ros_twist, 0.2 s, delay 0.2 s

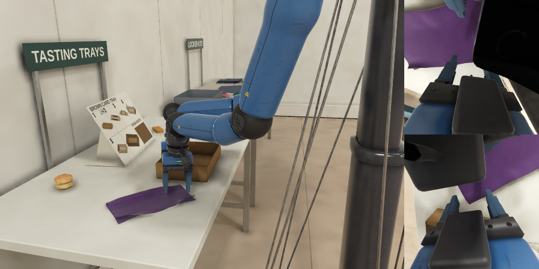R 495 -125 59, -7 19 -98, 89 46 3, 64. L 457 -35 52, 7 1 -100, -88 -46 -7, 64. Base. Camera 76 893 531, 28 -92 -28, -96 -29 -2

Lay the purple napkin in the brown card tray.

right_twist: {linear: {x: 0.001, y: -0.003, z: -0.036}, angular: {x: 0.12, y: 0.10, z: 0.60}}
right_gripper: {position: 0.064}
left_twist: {linear: {x: -0.033, y: -0.058, z: -0.025}, angular: {x: 0.01, y: 0.07, z: 0.61}}
left_gripper: {position: 0.064}
cmd_vel: {linear: {x: 0.000, y: 0.000}, angular: {z: 0.00}}
